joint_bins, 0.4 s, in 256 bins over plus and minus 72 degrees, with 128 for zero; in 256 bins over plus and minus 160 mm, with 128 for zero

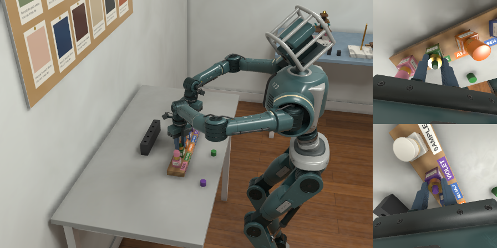R joints 83 20 -90 79 -96 86 164, 519 -70 82, 1 0 -100, -96 27 0, 27. L joints 91 32 -101 84 -88 80 -165, 520 154 83, 0 0 -100, -61 -80 0, 27. Torso joints 391. Base. Camera 141 1683 1208, 19 -82 -54, -98 -22 0

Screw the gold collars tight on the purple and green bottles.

128 128 128 128 128 128 127 97 128 128 128 128 128 128 128 97 128 128 128 128
